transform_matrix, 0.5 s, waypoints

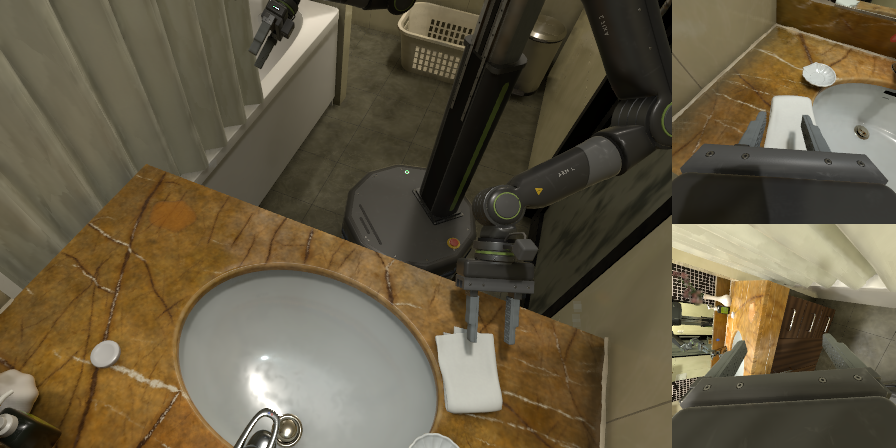R 493 -149 926, 67 47 -57, -19 -64 -75, 110. L 330 653 884, 33 75 -58, 91 -41 0, 50. Camera 679 778 1527, -25 -53 -81, -93 37 4
right matrix: 0.715 -0.191 0.673 0.493 -0.612 -0.636 0.470 -0.149 0.338 -0.748 -0.571 0.926; gripper: 0.110
left matrix: 0.235 0.913 0.332 0.330 0.526 -0.407 0.746 0.653 0.817 0.000 -0.576 0.884; gripper: 0.050

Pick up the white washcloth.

right matrix: 0.715 -0.191 0.673 0.493 -0.612 -0.635 0.470 -0.149 0.338 -0.748 -0.571 0.926
left matrix: 0.226 0.921 0.318 0.353 0.525 -0.390 0.756 0.656 0.820 -0.004 -0.572 0.852
